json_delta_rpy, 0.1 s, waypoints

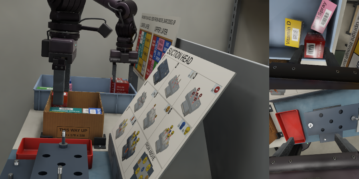R 409 -348 220, 0 0 -100, 0 -100 0, 110. L 580 308 130, 1 1 -100, 100 5 1, 54. Base. Camera 491 -1118 409, 10 97 -22, 99 -8 9

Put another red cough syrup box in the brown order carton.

{"right": {"position": {"x": -0.8, "y": -0.2, "z": -0.2}, "rotation": {"roll": 0.0, "pitch": -0.1, "yaw": 0.0}}, "left": {"position": {"x": -6.2, "y": -6.4, "z": 78.3}, "rotation": {"roll": -0.2, "pitch": 0.1, "yaw": 0.0}, "grip": 0.43}, "base": {"forward": 0.2, "left": 0.1, "turn_left": 0.0}}
